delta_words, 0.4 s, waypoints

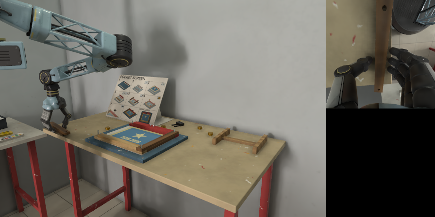R -595 409 1248, 1 100 -1, -73 0 -69, 42, tips 0 -34 176, 30 31 178, 0 31 178, -30 32 178. Camera 433, -1 25 97, 100 2 0

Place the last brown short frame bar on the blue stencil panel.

R right 1 down 1 away 1 tipaway 0 close 3t500503500i500497500m500497500r500497500
